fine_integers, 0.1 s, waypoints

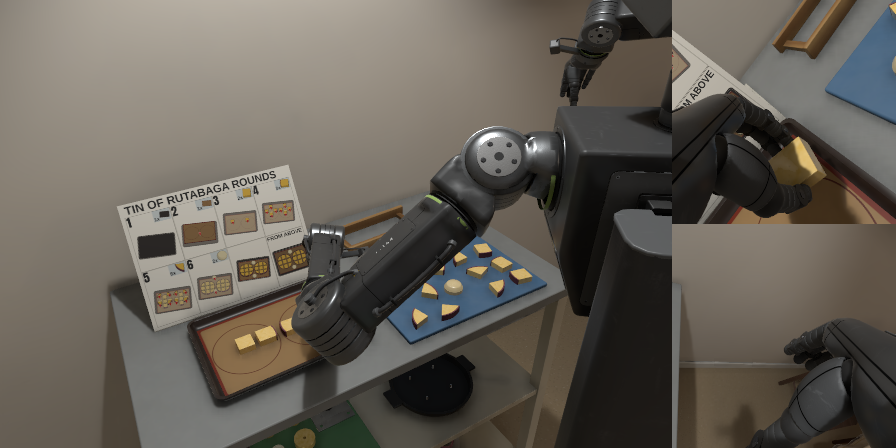R 568 21 430, 0 0 -100, 100 0 0, 81, tips 13 -10 103, 18 89 104, 3 90 105, -11 90 102, -24 88 86. L 301 525 79, 0 0 -100, -92 -39 0, 30, tips 13 -18 105, 20 -61 105, 5 -61 105, -8 -36 48, -18 -35 43. Base. Camera -582 280 781, 83 21 -51, 21 -98 -6
56787,2116,42956,-22210,-22207,43,8060,1253,-1036,10329,1775,8900,10427,330,8963,10528,-1055,8991,10218,-2367,8785,8576,30129,52482,7907,-26161,17336,-48,3042,1288,-1808,10455,1999,-6104,10520,500,-6116,10491,-822,-3550,4760,-1835,-3523,4256,0,0,0

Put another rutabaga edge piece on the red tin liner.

56758,2118,42977,-22218,-22216,23,8060,1252,-1034,10329,1776,8898,10428,330,8961,10528,-1056,8989,10218,-2367,8783,8577,23153,59313,7609,-26690,16645,23,1597,1369,-3253,10122,1862,-5300,10423,454,-5397,10296,-838,-3395,4922,-1784,-3455,4307,55,-3,-8
